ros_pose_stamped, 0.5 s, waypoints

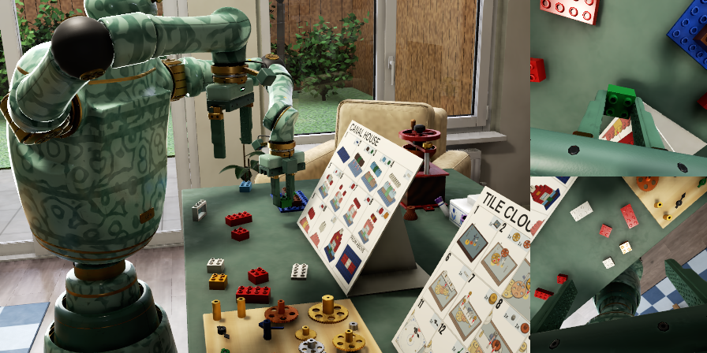R 451 -119 300, 0 0 -100, 0 -100 0, 110. L 410 239 72, 0 -1 -100, 58 82 -1, 30. Base. Camera 947 -1151 560, -37 89 -27, 93 38 -4
right_pose: {position: {x: 0.4506, y: -0.1190, z: 0.2995}, orientation: {x: -1.000, y: 0.000, z: 0.001, w: 0.000}}
right_gripper: {position: 0.1100}
left_pose: {position: {x: 0.4102, y: 0.2385, z: 0.0721}, orientation: {x: 0.302, y: 0.953, z: -0.003, w: 0.000}}
left_gripper: {position: 0.0304}
base: {forward: 0.0000, left: 0.0000, turn_left: 0.000}

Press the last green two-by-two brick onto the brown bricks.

right_pose: {position: {x: 0.4504, y: -0.1188, z: 0.2997}, orientation: {x: -1.000, y: 0.000, z: 0.001, w: 0.000}}
left_pose: {position: {x: 0.3818, y: 0.3573, z: 0.0708}, orientation: {x: 0.424, y: 0.906, z: 0.000, w: -0.005}}
left_gripper: {position: 0.0002}
base: {forward: 0.0001, left: 0.0000, turn_left: 0.000}
